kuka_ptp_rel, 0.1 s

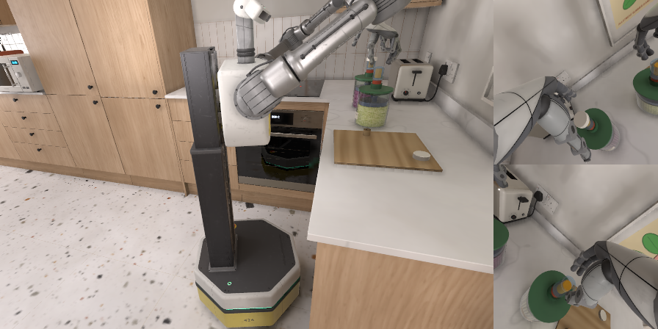R joints 123 31 -80 79 -93 94 -97, 579 83 1158, 1 -5 -100, 98 -21 2, 42, tips 14 21 134, 26 80 136, 7 80 136, -11 43 71. L joints 84 78 -41 106 93 -88 31, 623 320 1204, 0 0 -100, -94 34 0, 104, tips 9 10 133, 25 -112 135, 6 -113 135, -11 -113 131. Torso joints 614. Base. Camera 52 -993 1311, -2 88 -47, 100 -1 -6

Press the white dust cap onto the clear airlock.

R: PTP_REL {A1 0.05, A2 0.24, A3 0.05, A4 0.09, A5 0.07, A6 0.07, A7 -0.14}
R: GRIP(42.8)
R: SET_middle({middle_x 0.0, middle_y 1.0, middle_z 0.0})
